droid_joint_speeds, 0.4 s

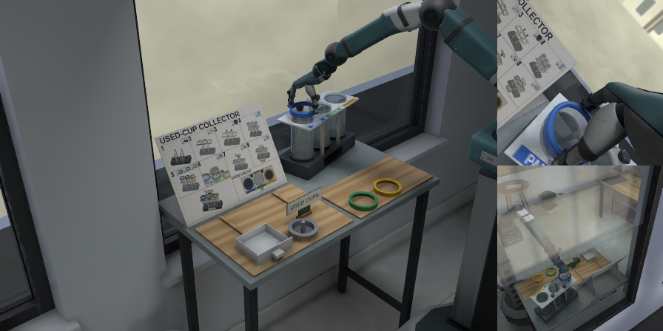R joints 81 47 79 17 0, 181 -686 252, 0 0 -100, 16 -99 0, 90, tips 16 -6 124, 21 99 126, 4 98 126. Torso joints 734. Base. Camera 1557 540 1077, -58 -64 -50, -73 68 -3

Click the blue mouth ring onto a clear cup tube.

[0.00, 0.02, -0.01, -0.02, 0.00, 0.22, -0.002, 0.000, 0.000, -0.001, 0.002, 0.000, 0.002, -0.003, 0.000, 0.000, 0.000, 0.000, 0.000]
